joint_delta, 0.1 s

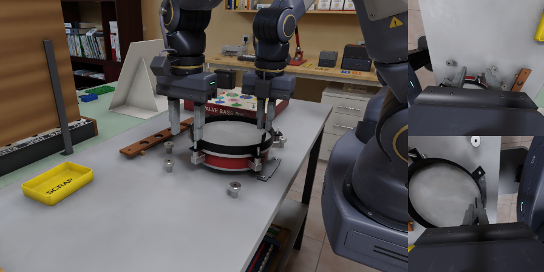R joints -20 37 25 113 -37 54 -19, 334 13 118, -1 0 -100, -100 0 1, 9. L joints -4 25 5 105 -27 56 -65, 440 192 142, 0 0 -100, 100 0 0, 44. Torso joints 498. Base. Camera 142 644 369, 45 -80 -40, -87 -50 1

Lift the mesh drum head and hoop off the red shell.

R497518487508483476512501 L500501500500500500501500 B500500500
